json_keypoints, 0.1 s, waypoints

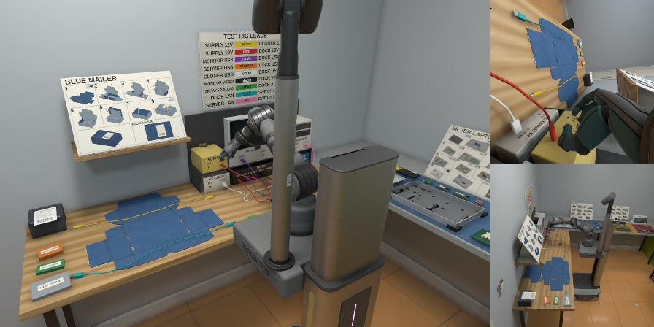R 610 -6 174, 51 9 -85, -18 98 0, 11, tips 15 23 90, 14 57 91, 5 37 62. Base. Camera -638 595 753, 80 -45 -40, -50 -87 -1
{"arm": {"points": [548.7, -17.4, 276.3, 613.0, -21.3, 173.9, 607.6, 9.1, 174.0], "thumb": [14.9, 23.2, 90.1], "index": [14.3, 56.5, 91.2], "middle": [5.4, 36.6, 62.2]}, "base": [0.0, 0.0, 0.000]}

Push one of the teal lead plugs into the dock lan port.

{"arm": {"points": [473.4, -16.8, 294.9, 536.9, -22.2, 192.0, 531.4, 9.3, 191.9], "thumb": [15.8, 22.5, 90.3], "index": [14.6, 56.3, 91.1], "middle": [5.4, 37.1, 61.4]}, "base": [0.0, -0.9, 0.000]}
